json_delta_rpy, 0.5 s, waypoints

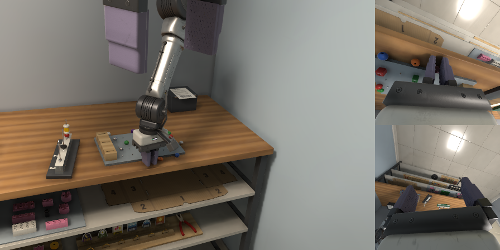R 632 -125 528, 0 0 -100, 0 -100 0, 94. L 197 323 20, 0 0 -100, -30 -96 0, 13. Base. Camera 855 -385 610, -54 73 -43, 78 62 8

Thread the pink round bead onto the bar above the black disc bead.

{"right": {"position": {"x": -0.1, "y": 0.2, "z": 0.0}}, "left": {"position": {"x": -69.2, "y": -55.9, "z": 55.0}, "rotation": {"roll": 0.0, "pitch": -0.1, "yaw": 16.2}, "grip": 0.00}}
